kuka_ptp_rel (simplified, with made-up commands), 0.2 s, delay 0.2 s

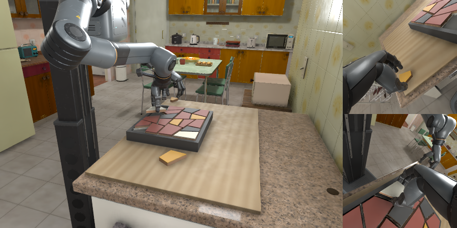R joints 8 66 -49 139 66 -60 -43, 292 -119 78, 1 -8 -100, -21 97 -8, 46, tips 17 15 123, 26 78 125, 6 77 125, -13 42 57. L joints -29 41 -33 133 -1 -50 26, 345 170 49, 1 -1 -100, -94 35 -1, 42, tips 17 -17 124, 26 -76 124, 6 -76 124, -13 -40 67. Torso joints 922. Base. Camera 406 -1057 414, -5 93 -36, 100 6 2

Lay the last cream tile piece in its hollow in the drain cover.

R: PTP_REL {A1 -0.12, A2 -0.35, A3 -0.45, A4 -0.44, A5 -0.52, A6 0.25, A7 -0.18}
R: GRIP(31.6)
L: PTP_REL {A1 0.21, A2 -0.47, A3 -0.28, A4 -1.23, A5 -0.36, A6 0.82, A7 -0.02}
L: GRIP(41.8)
